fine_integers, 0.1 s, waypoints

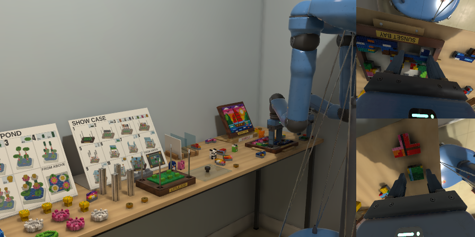R 339 -316 37, 0 0 -100, -100 8 0, 53. L 346 -22 49, 0 -1 -100, 0 100 -1, 59. Base. Camera -747 1731 603, 71 -67 -21, -69 -73 0
33896,-31644,3682,21289,-23076,30,5257,34561,-2208,4950,-7,-31402,89,5856,0,0,0

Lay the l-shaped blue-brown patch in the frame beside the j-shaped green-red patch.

33791,-31654,3081,21270,-23026,21,5257,34523,-2224,4167,-156,-31403,85,4866,-29,-63,5
